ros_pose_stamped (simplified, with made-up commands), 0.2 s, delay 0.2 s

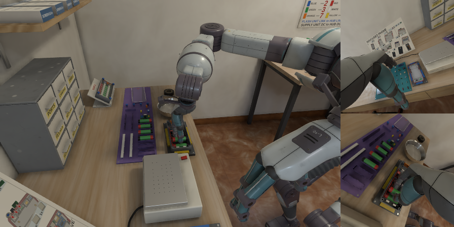R 677 -264 49, 5 33 -94, -17 -93 -34, 13, tips 21 42 153, 34 75 155, 9 75 155. L 665 189 271, 0 0 -100, -100 0 0, 119, tips 22 14 152, 30 -130 154, 6 -130 154. Base. Camera 925 360 621, -26 -79 -56, -95 31 0
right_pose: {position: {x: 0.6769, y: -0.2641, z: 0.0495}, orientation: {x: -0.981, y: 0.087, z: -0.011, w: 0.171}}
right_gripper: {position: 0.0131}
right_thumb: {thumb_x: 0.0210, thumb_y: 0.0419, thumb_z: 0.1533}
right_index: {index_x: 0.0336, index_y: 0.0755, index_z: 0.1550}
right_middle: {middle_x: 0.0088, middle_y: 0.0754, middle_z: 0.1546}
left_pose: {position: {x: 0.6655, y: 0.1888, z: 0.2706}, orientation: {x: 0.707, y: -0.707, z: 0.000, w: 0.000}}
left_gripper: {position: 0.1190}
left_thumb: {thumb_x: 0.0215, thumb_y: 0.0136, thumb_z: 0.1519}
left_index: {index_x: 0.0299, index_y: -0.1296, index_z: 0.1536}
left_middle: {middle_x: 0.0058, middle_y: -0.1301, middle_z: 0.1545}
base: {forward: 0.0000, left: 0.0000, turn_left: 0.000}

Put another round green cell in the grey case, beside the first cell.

right_pose: {position: {x: 0.6770, y: -0.2640, z: 0.0403}, orientation: {x: -0.981, y: 0.087, z: -0.011, w: 0.170}}
right_gripper: {position: 0.0000}
right_thumb: {thumb_x: 0.0221, thumb_y: 0.0530, thumb_z: 0.1503}
right_index: {index_x: 0.0327, index_y: 0.0698, index_z: 0.1533}
right_middle: {middle_x: 0.0084, middle_y: 0.0697, middle_z: 0.1522}
left_pose: {position: {x: 0.6654, y: 0.1887, z: 0.2706}, orientation: {x: 0.707, y: -0.707, z: 0.000, w: 0.000}}
